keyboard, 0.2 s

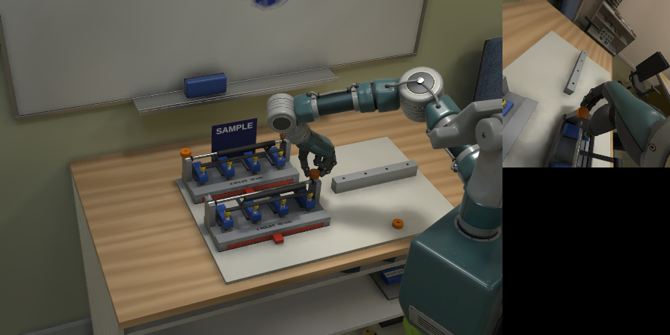R 206 1077 1432, 0 100 0, 97 0 24, 20, tips 12 30 124, 23 64 125, 6 65 126, -11 43 56, -22 42 51. Camera 1197, 3 60 80, 100 -4 0

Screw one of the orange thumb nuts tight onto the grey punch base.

> r1 x1 thumb -8 -14 4 index 1 5 1 middle 0 8 3
